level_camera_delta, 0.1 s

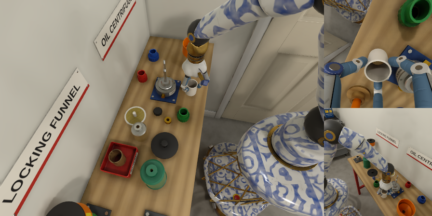R 94 591 458, 0 100 0, -97 0 23, 44, tips 0 -31 146, 26 15 146, -25 15 146. Base. Camera 665, -5 86 50, 100 6 0

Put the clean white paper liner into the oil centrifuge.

R496451501500500500486t500507498i492495498m507496497 B500500500
